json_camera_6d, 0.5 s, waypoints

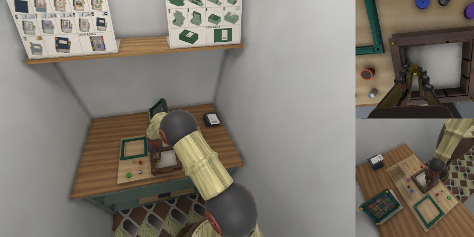R -140 273 1002, 0 67 74, 99 -10 10, 11. Base. Camera 988, 0 -67 -74
{"arm": {"position": [-0.140, 0.273, 1.002], "rotation": [-0.142, -0.732, 0.666, 0.990, -0.104, 0.096], "gripper": 0.011}, "base": [0.000, 0.000, 0.000]}

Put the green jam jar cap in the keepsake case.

{"arm": {"position": [-0.146, 0.261, 0.983], "rotation": [-0.098, -0.734, 0.672, 0.995, -0.073, 0.065], "gripper": 0.046}, "base": [0.000, 0.000, 0.000]}
